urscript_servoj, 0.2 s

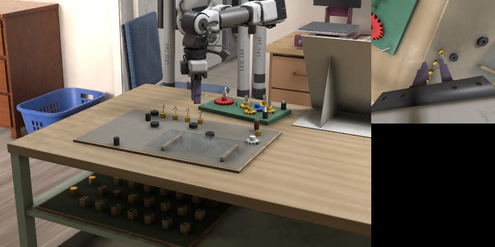R joints -71 102 89 100 79 90 31, 719 183 81, 0 1 -100, 86 51 0, 28. Torso joints 607. Base. Camera 2374 796 604, -88 -34 -32, -36 93 -1
servoj([-1.2462, 1.7773, 1.5485, 1.7424, 1.3710, 1.5624, 0.5390])
rq_move(190)
set_torso([0.607])
set_base([0.000, 0.000, 0.0000])

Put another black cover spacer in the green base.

servoj([-1.1049, 1.7925, 1.5635, 1.7350, 1.3555, 1.5391, 0.2748])
